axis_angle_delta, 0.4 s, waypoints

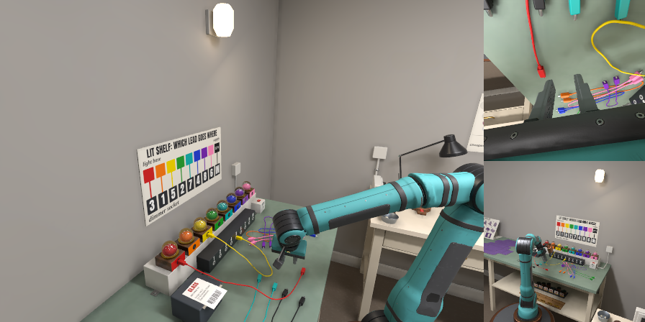R 384 145 81, 20 -44 -88, 92 39 1, 30. Camera 6 828 681, 64 -71 -29, -74 -67 1

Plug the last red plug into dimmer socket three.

position: -3.1 -4.7 -2.4; rotation: -0.09 0.03 -1.00 7.3
